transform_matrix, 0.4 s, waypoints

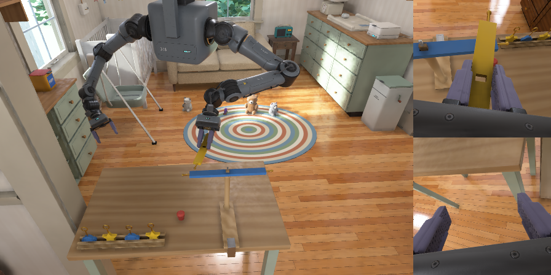R 379 -324 104, 41 69 -60, 68 -66 -30, 94. L 493 310 289, 77 9 -63, 12 -99 0, 29. Base. Camera 1269 653 937, -75 -32 -58, -37 93 -3
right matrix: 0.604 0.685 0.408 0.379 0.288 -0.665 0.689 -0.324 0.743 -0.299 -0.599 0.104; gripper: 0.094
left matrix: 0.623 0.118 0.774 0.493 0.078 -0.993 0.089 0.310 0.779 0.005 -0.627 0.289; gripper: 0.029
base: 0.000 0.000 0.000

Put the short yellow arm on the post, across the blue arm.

right matrix: 0.605 0.684 0.408 0.379 0.288 -0.665 0.689 -0.324 0.743 -0.299 -0.599 0.104
left matrix: 0.571 0.409 0.711 0.494 0.255 -0.913 0.320 0.368 0.780 -0.002 -0.626 0.293; gripper: 0.000
